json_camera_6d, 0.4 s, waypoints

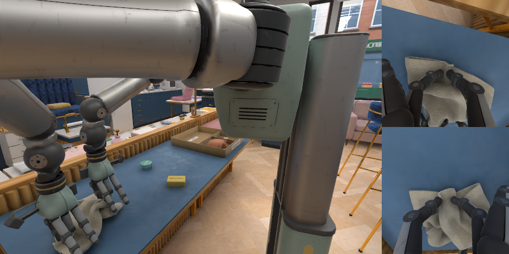R -310 247 648, -1 96 26, 84 15 -52, 16, tips 0 -16 145, 23 100 132, 0 18 146, -23 100 132. L -341 292 491, 0 97 25, -91 -11 40, 4, tips 0 11 145, 23 -103 129, 0 -11 147, -23 -98 133. Base. Camera 437, 0 -96 -27
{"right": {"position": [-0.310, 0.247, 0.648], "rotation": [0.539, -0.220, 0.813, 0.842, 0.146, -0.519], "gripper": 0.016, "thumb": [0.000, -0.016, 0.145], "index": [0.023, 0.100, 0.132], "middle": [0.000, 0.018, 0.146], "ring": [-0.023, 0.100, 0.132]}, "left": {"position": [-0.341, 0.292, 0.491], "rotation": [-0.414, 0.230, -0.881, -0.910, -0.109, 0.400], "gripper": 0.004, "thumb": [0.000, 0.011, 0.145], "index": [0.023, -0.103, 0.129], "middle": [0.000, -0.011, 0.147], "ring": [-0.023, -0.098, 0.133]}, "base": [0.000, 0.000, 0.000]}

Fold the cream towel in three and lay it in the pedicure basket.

{"right": {"position": [-0.308, 0.250, 0.647], "rotation": [0.538, -0.222, 0.813, 0.843, 0.149, -0.517], "gripper": 0.000, "thumb": [0.000, -0.008, 0.145], "index": [0.023, 0.103, 0.128], "middle": [0.000, 0.013, 0.147], "ring": [-0.023, 0.103, 0.129]}, "left": {"position": [-0.338, 0.293, 0.489], "rotation": [-0.414, 0.230, -0.881, -0.910, -0.108, 0.400], "gripper": 0.000, "thumb": [0.000, 0.003, 0.145], "index": [0.023, -0.103, 0.129], "middle": [0.000, -0.005, 0.146], "ring": [-0.023, -0.102, 0.129]}, "base": [0.000, 0.000, 0.001]}
